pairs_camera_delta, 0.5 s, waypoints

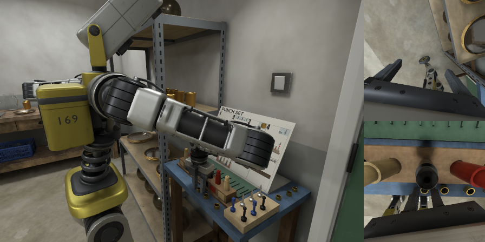R 70 275 748, 2 96 28, 72 18 -67, 28. L -449 50 1076, 1 96 28, 100 1 -8, 110. Base. Camera 482, -2 -96 -28

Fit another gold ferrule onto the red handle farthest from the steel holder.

R: position x=+0 y=+2 z=+1 rotation rx=+0.1 ry=+0.5 rz=+0.1 grip=-28 | L: position x=+0 y=+0 z=+0 | base forward=+0 left=+0 turn_left=+0.0
